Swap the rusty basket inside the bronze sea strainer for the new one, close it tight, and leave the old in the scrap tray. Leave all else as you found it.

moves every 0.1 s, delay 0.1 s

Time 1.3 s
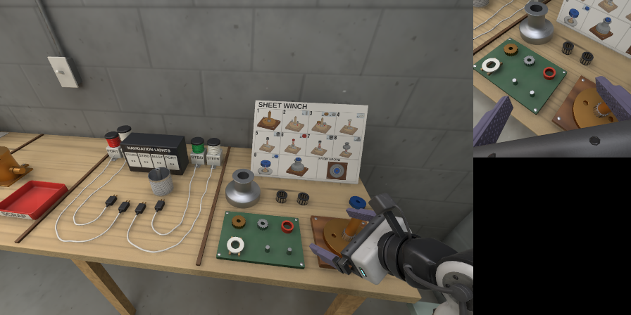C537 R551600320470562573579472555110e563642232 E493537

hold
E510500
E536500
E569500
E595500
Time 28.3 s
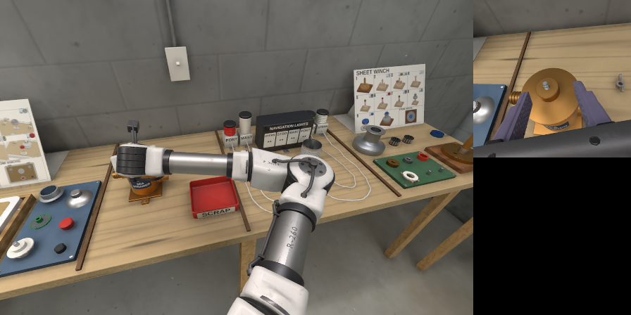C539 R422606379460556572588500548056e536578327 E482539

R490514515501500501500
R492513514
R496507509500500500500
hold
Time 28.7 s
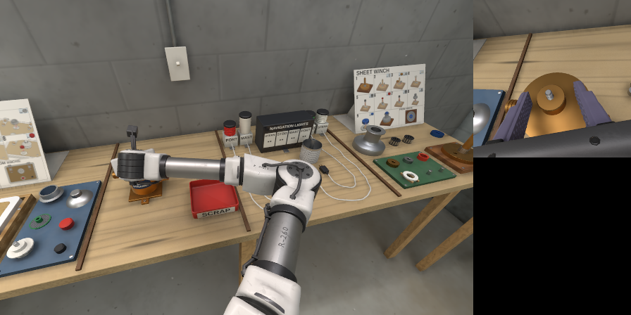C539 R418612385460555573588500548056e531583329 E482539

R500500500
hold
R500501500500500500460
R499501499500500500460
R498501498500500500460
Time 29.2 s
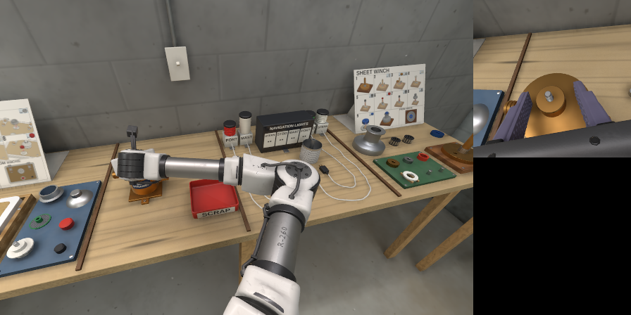C539 R418612385460555573588500548055e531583329 E482539

R498500498500500500460
R499500499500500500465
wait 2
R500500500
R500498500
R500490500
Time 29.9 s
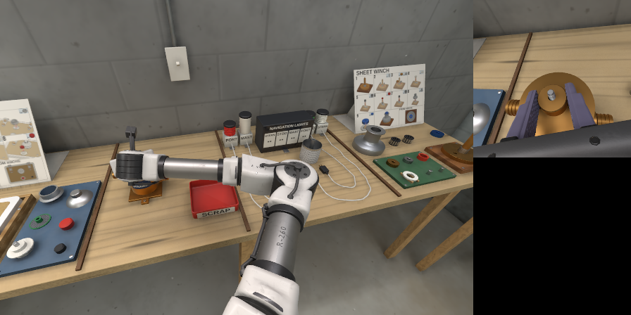C539 R417612384460555573588500548035e530583329 E482539

R500479500
R500468499
R499464497500499500500e502476499
R497470491500496500500e503480498
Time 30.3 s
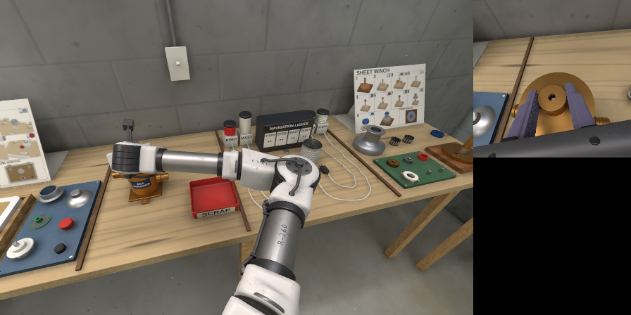C539 R417605384460555573588500548035e530579329 E482539

R495481484501492501500e507489496
R492493474501487501500
R490500467500484500500
R489502463500482500500
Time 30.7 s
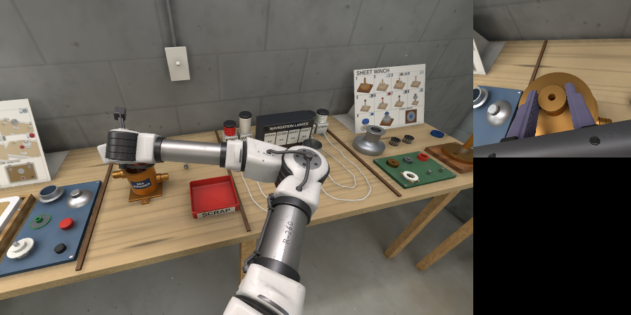C539 R415597377451555568581500558035e533573328 E482539

R488502462500482500500
R489504462500482500500
R489507462500482500500e510503495
R490515464500483500500e509507496
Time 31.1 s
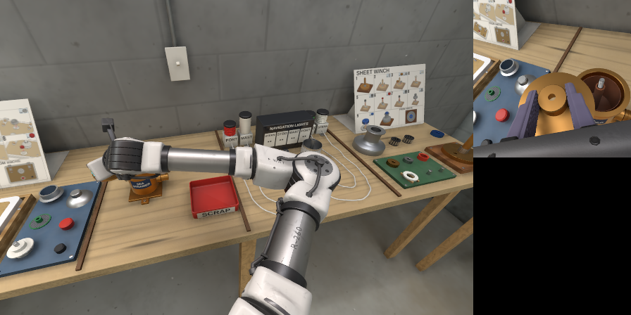C539 R410598361435555552563500578035e538575325 E482539

R491525468500484500500e507513497
R493536478500489500500
R497547488500494500500
R499551494e502538496
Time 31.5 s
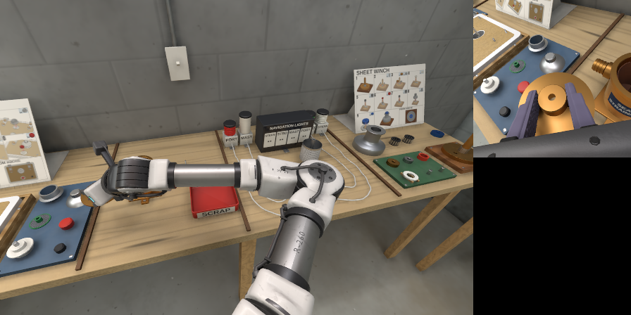C539 R406609348425556537544500590035e540581324 E482539

R501552498e501538494
R501546499e499533494
R501539499e499527494
R501526500
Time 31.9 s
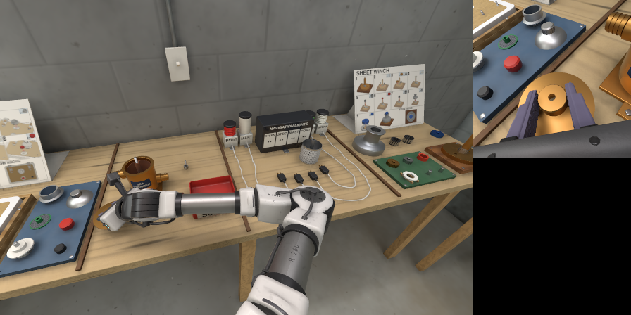C539 R405631346424555535542500591035e540598322 E482539

R501515500
R500505499
hold
hold
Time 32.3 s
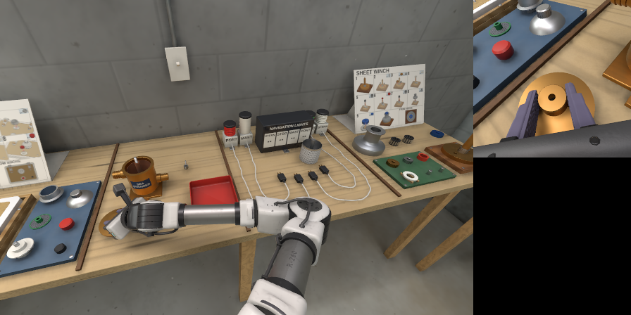C539 R405638347424555535542500591035e540603321 E482539

R500503500500500500510
R500503500500500500507
hold
hold
hold
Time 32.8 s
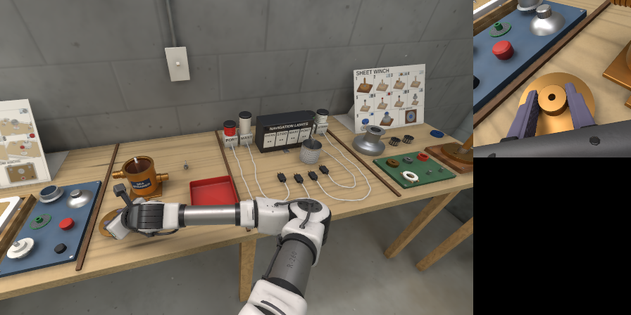C539 R405638347424554536542500591035e540604320 E482539

hold
hold
hold
R500498500
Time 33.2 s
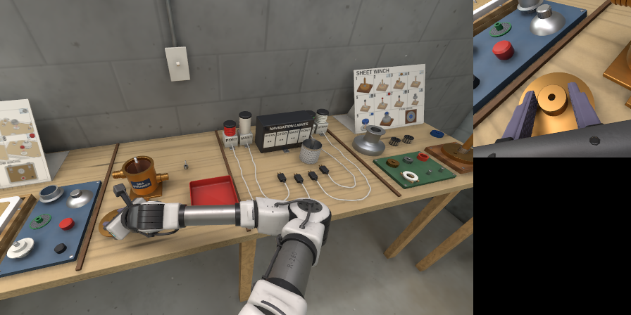C539 R405638347424554535542500591042e540604320 E482539

R500489500
R501474500500503499500
R504459500500508499500e498480507
R507453502499512499500e496478508
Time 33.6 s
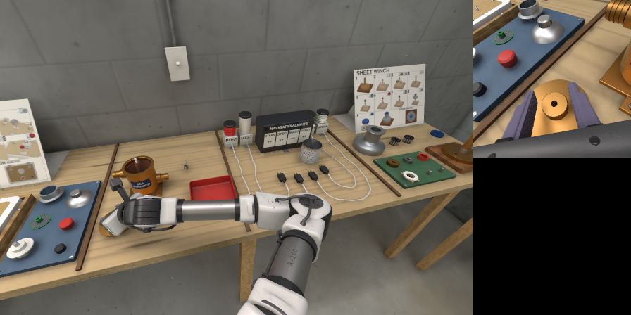C539 R406631347426555538545500589042e540601321 E482539

R509452505499515500500e491476509
R511456512500517500500
R512463521500518499500
R514472531499518499500
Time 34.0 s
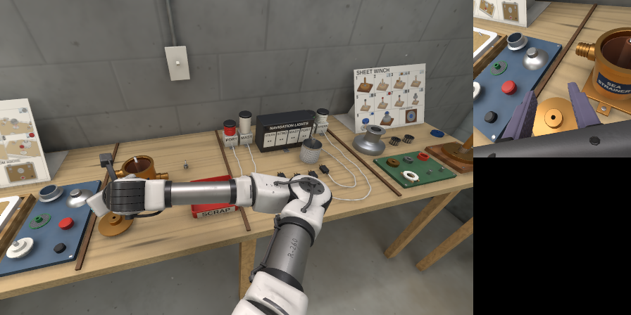C539 R410611350437556553564500576042e537591325 E482539

R516481540499517500500
R517490546500516500500
R516497547500516499500
R512504541500513499500e494498503
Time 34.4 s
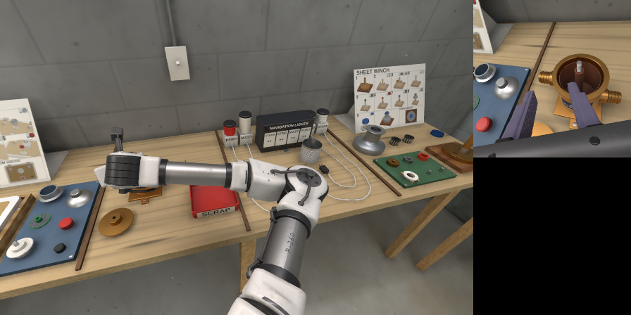C539 R417604368452557567582500558042e534585327 E482539

R506510531500508500500e495503502
R500516522500504500500e496506502
R496520516
R495520512
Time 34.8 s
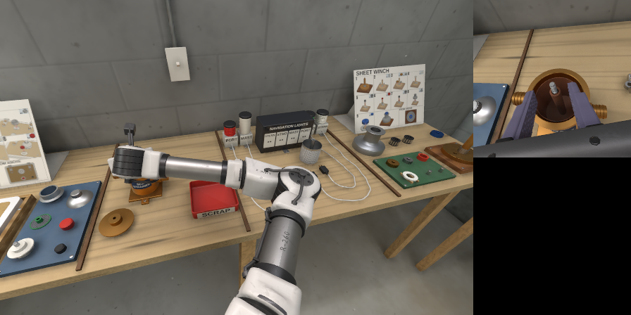C539 R419609381460558571587500549042e532587328 E482539

R495519509
R497514506
R498506502
hold
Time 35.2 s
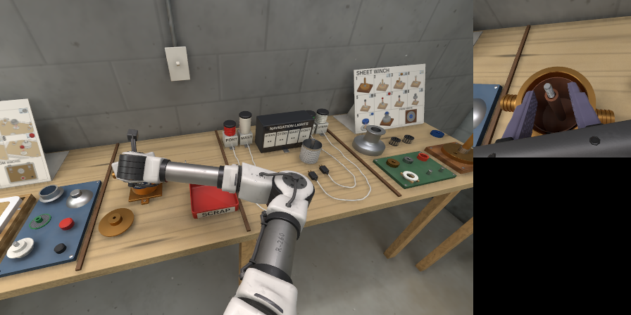C539 R417616384460558571587500549042e530591329 E482539

hold
hold
R500500500500500500460
R500500500500500500460
R500500500500500500460
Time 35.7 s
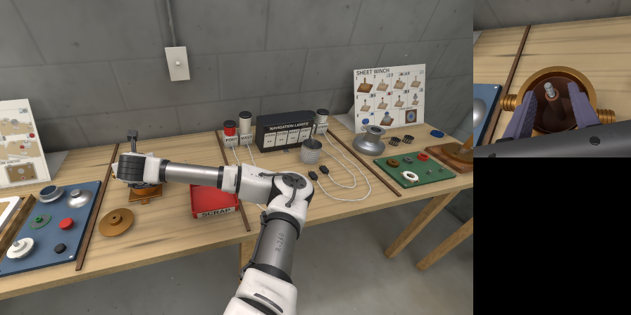C539 R417616384460558571587500549041e529591329 E482539

R500500500500500500466
hold
R500500500
R500495500
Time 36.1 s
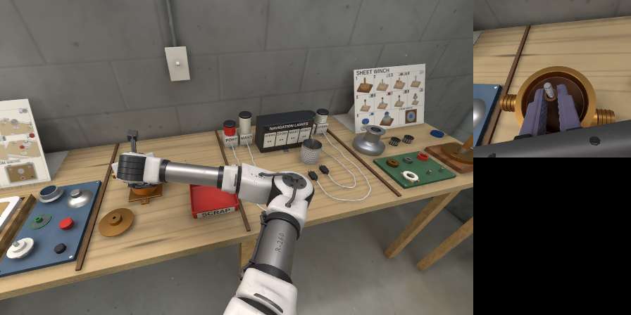C539 R417616384460558571587500549015e529591329 E482539

R501487501
R501474501
R501462500
R500454499e497472503
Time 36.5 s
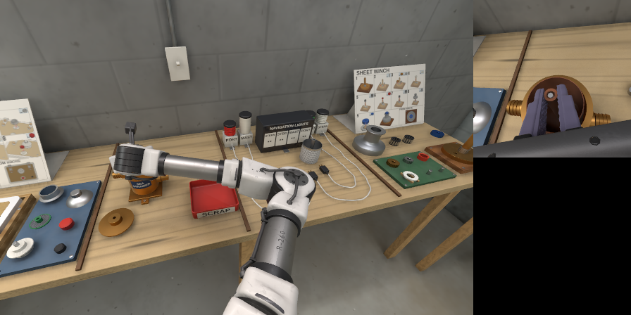C539 R418608384460558571587500549015e530588329 E482539

R499452499
R499458500
R500469500
R500481500
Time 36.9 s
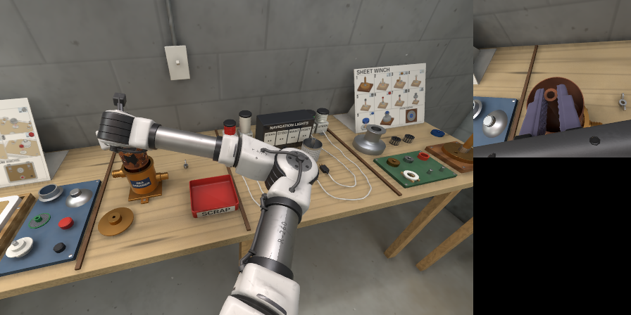C539 R417589384460558571587500549015e528576330 E482539

hold
hold
hold
hold
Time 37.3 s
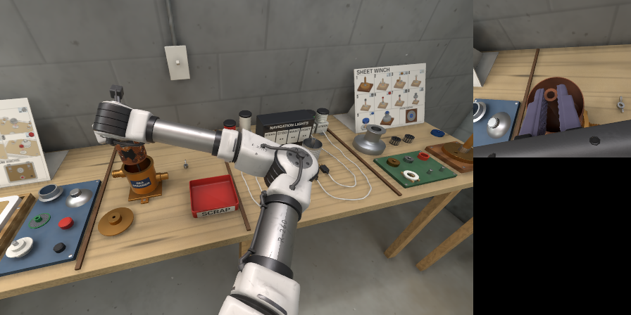C539 R417586384460558571587500549015e528574330 E482539

R501490500
R502481499500501500500
R509482498500502500500
R519489496500503501500
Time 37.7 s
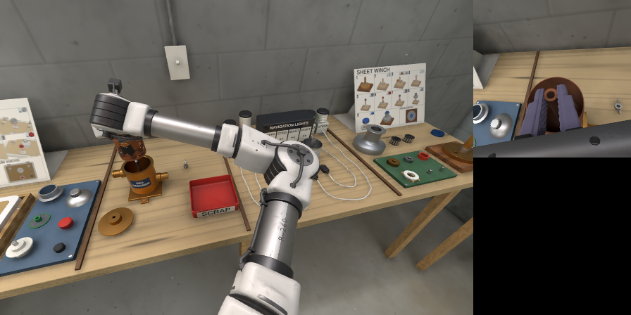C539 R418581384461558572588500548015e527571330 E482539

R535496494501506501500
R547500491501509500500
R554502490500510500500
R555503490499510500500
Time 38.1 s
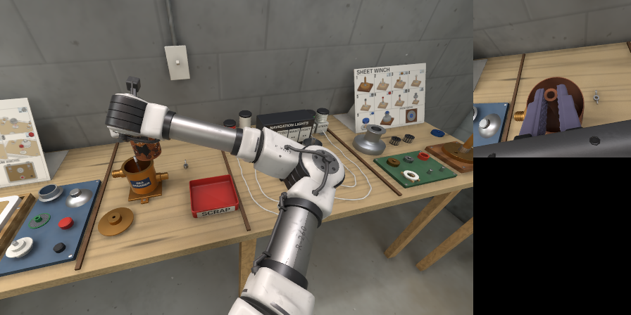C539 R434579381468557576592500539015e537571325 E482539

R556504490499510500500e539503474
R556504489500510500500e537501471
R556505489500510499500e535506470
R554510490500510499500e533512469
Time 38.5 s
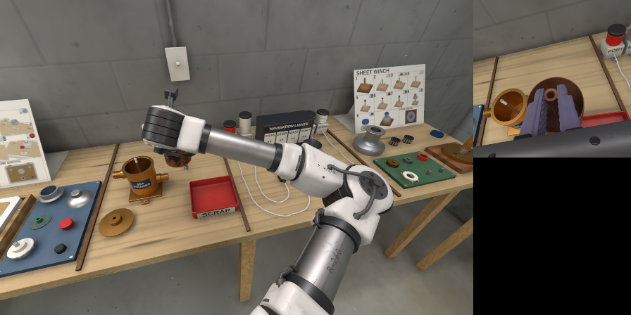C539 R459582376479557580597500525015e554574314 E482539

R548521491500509500500e529517469
R540532492500508500500
R526543495499505500500
R514548498499503500500
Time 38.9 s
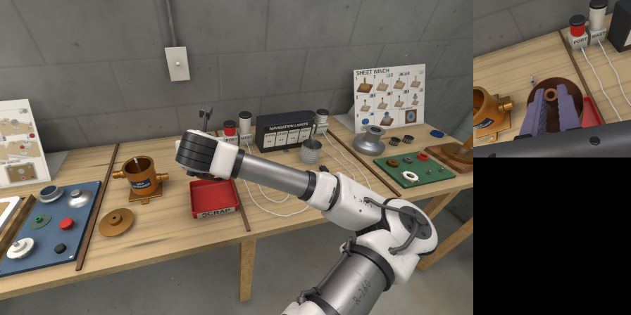C539 R478593372490557582599500513015e566581301 E482539

R505541499
R502529499
R500515499
hold
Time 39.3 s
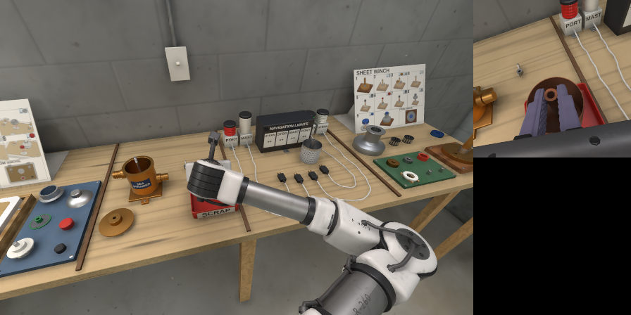C539 R480608372491557581599500511015e569592295 E482539

hold
hold
R500508501
R500517501
R500523500e502510495
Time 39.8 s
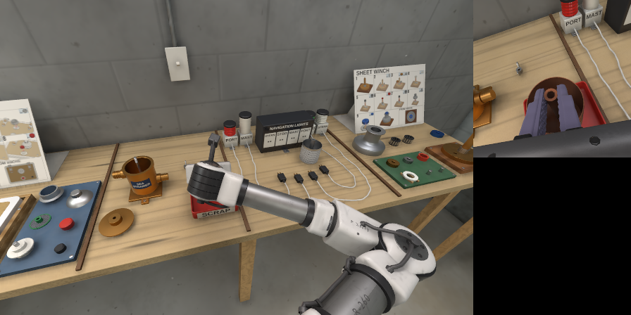C539 R480610372491557581599500511015e569593295 E482539

R500525499
R500520500
R501512500
R501505500
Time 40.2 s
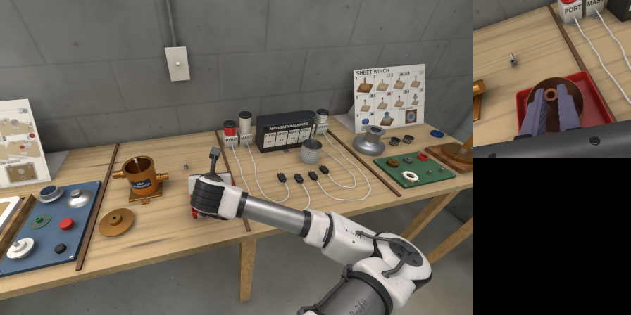C539 R480620372491557581599500511015e569598293 E482539

hold
hold
R500502500500500499523
hold
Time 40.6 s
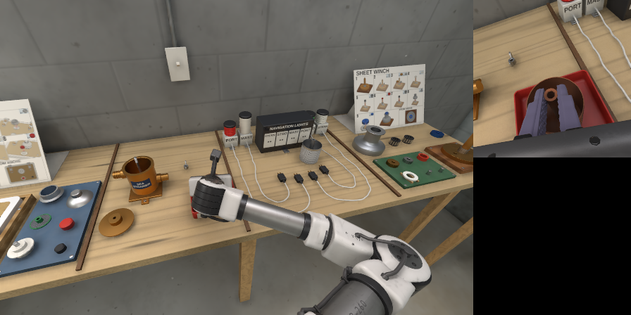C539 R480620372491557582599500511015e569599293 E482539

hold
R500502500499500500500
hold
hold
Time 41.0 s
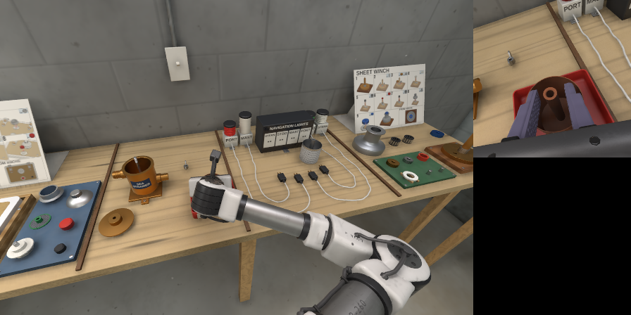C539 R480621372491557581599500511038e569599293 E482539

R500498500
R500490500
R500480500
R502471501500501500500
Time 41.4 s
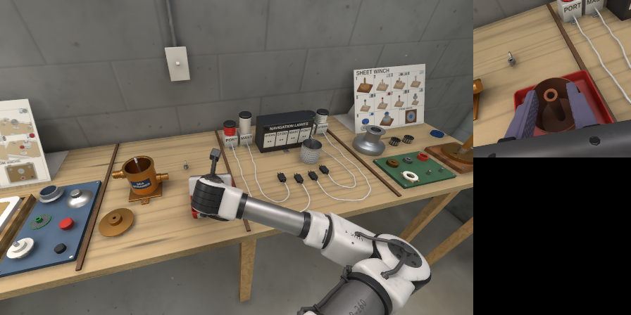C539 R480619372491558581599500511038e569598293 E482539

R507469503500503500500
R517476509500505500500
R529486515500507500500e509490490
R539495521500507500500e512494483
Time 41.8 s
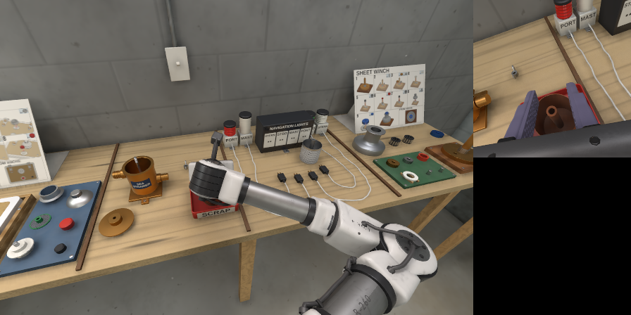C539 R483608374494558582600500507038e570592295 E482539

R545499524500507500500
R548501525500508500500
R548501525500508500500
R547501525501507500500
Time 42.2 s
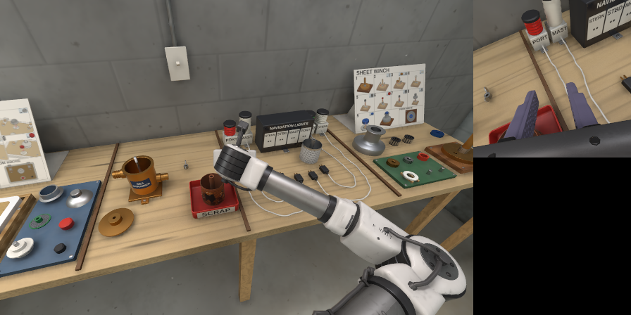C539 R502606384503558581600500496038e574591287 E482539

R548501525501507500500e506499488
R548501524500507500500
R547501524500507500500
R547501524500508500500
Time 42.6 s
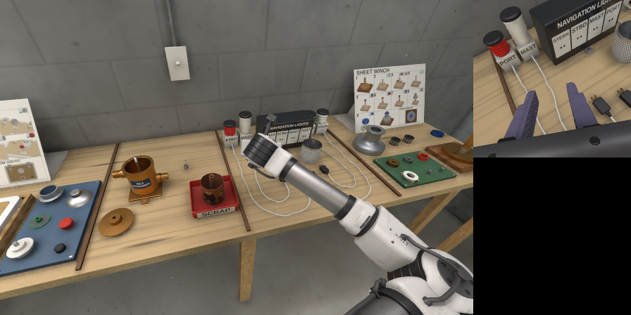C539 R523606394512558581599500485038e576591282 E482539

R548501525500508500500
R547500525500507500500
R547500524501507500500e499496503
R547501524501508499500
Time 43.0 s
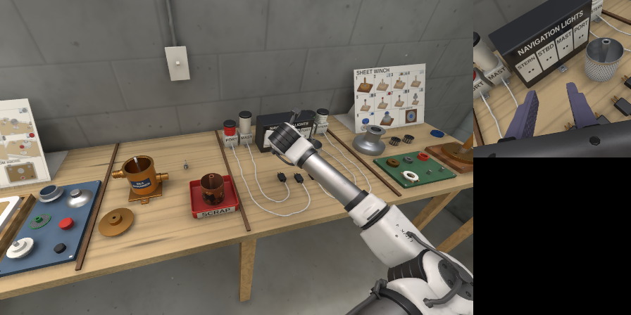C539 R543607405520558579597500475038e576591283 E482539

R547501524500508499500
R545501524500507500500
R544501523500507500500
R535501518500506500500
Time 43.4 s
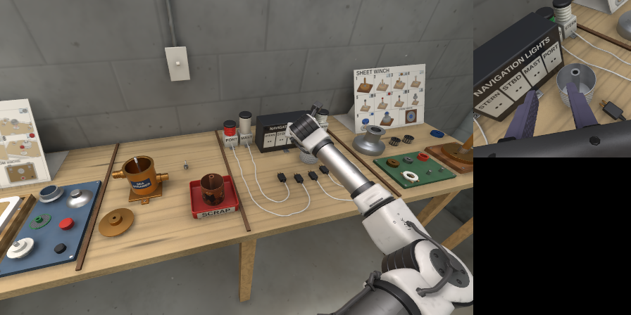C539 R564608416529558576593500464038e575590286 E482539

R524500512501504500500
R511500506
R503500502
hold
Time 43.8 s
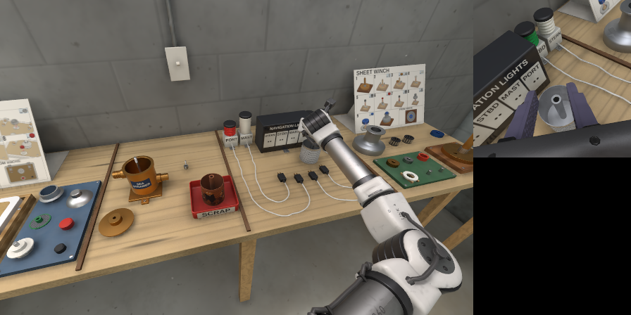C539 R575608421534557574591501458038e573589290 E482539

hold
hold
R501507502
R502515505
R502524507
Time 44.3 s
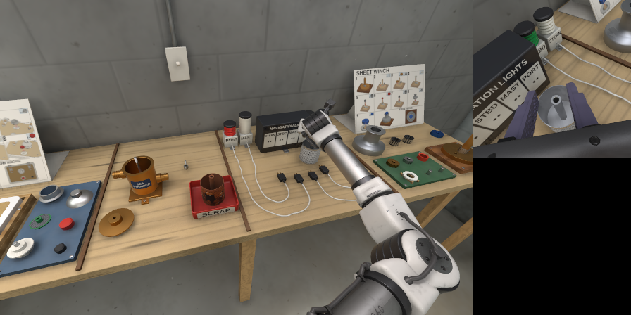C539 R576610422534557575591501458038e572590290 E482539

R503527507
R503524505e497507504
R502517503e498504503
R501508502
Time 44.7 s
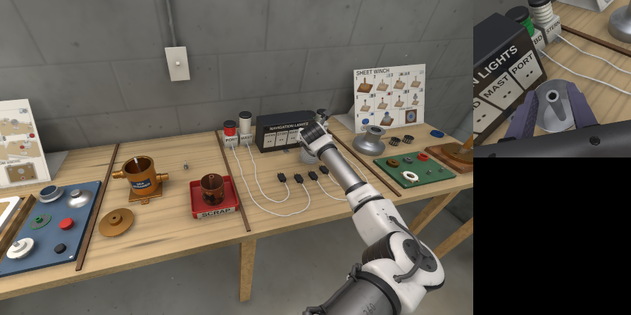C539 R577620425534557575591500458038e571594292 E482539

hold
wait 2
R500499499500500500462
hold
R500500500
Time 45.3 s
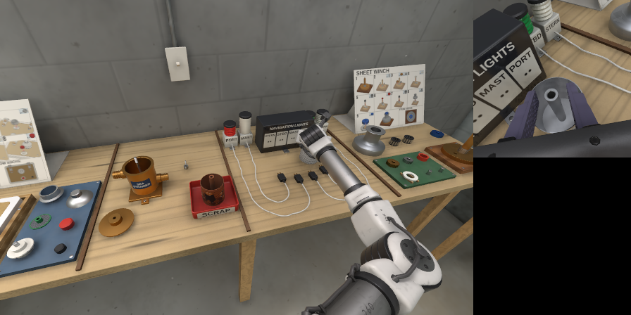C539 R577622425534557575591500458038e571595292 E482539

hold
hold
hold
hold
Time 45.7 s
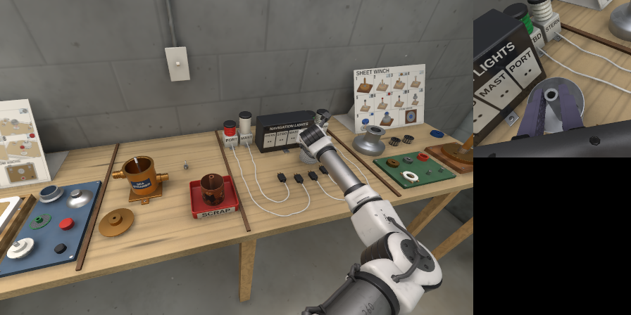C539 R577621425534557575591500458015e571595292 E482539

hold
R500494500
R500484500
R499470500500498500500
R498456500500495500500
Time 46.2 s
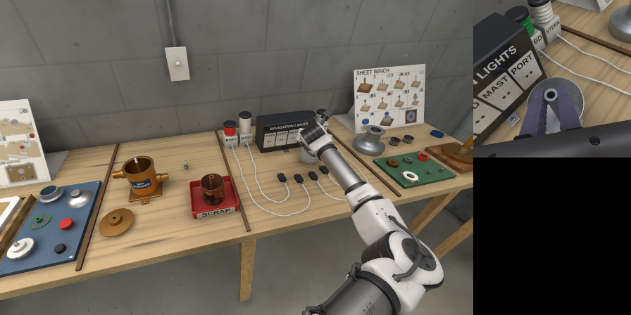C539 R577619425534557575591501458015e571594292 E482539

R498448500500493500500
R497445500500492500500
R491448499500492500500
R481452496500491500500
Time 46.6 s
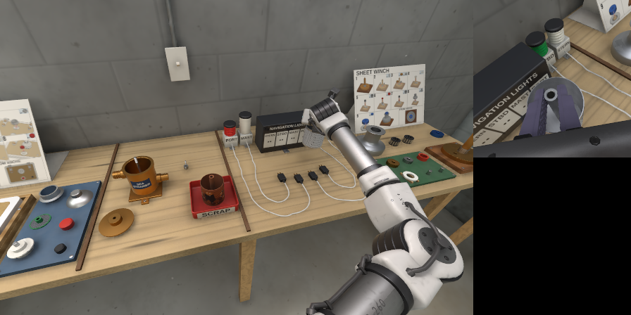C539 R576598425527558577594500467015e572583292 E482539

R469462493500491500500
R458474490500491500500
R451486488501491500500
R447495487501492500500
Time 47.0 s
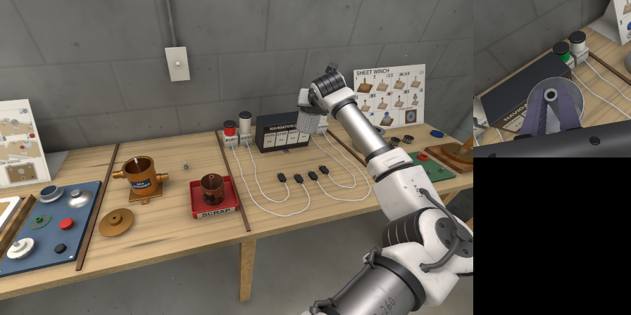C539 R563582422516558580598500480015e572575292 E482539

R446499486500492500500
R445500487500492500500e499495501
R446500487500492500500e498496503
R446500486500492500500
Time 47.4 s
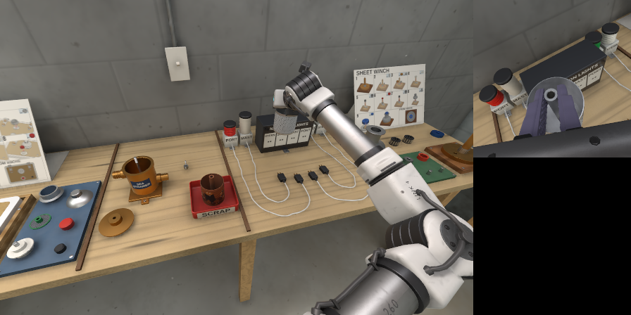C539 R540580416507557582600500492015e573574291 E482539

R446500486500492500500
R446500486500493500500
R446500486500493500500
R446499486500492500500
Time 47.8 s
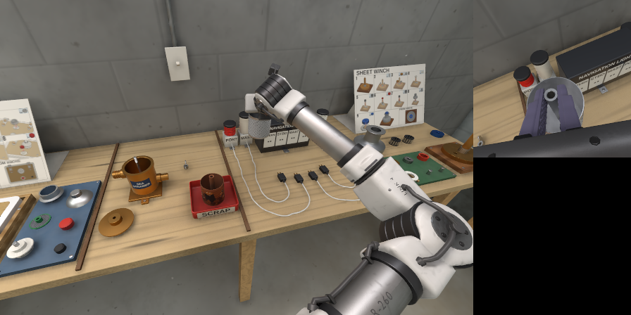C539 R517580410498557582600500503015e571574294 E482539

R446499486499492500500
R446500486500493500500
R445500486500493500500
R445500486500492500500
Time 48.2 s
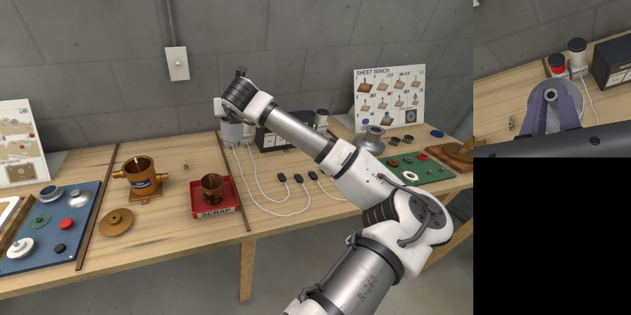C539 R493580404489557581599500514015e566572301 E482539

R446499486500492501500e482493519
R447500486500492501500e480491519
R446500485500492500500e478492520
R446500485500492500500e476495521
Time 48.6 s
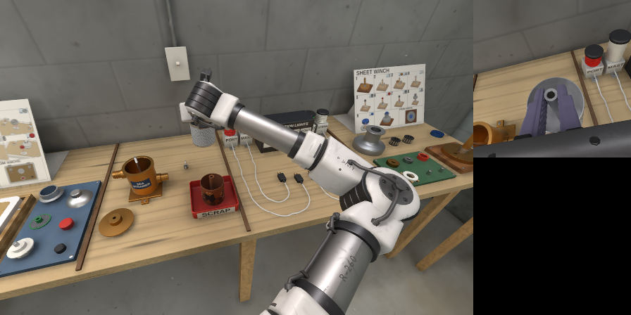C539 R470580398479557579597500525015e558570309 E482539

R446500485500493500500
R446499485500493500500
R446499485500492500500
R446499486500492500500
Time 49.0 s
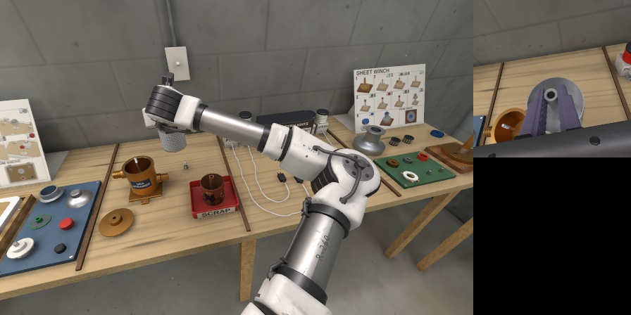C539 R446580392471558576593500536015e546567319 E482539

R448500486500493500500
R452500486500493500500
R463502489501495501500
R478506494501497501500
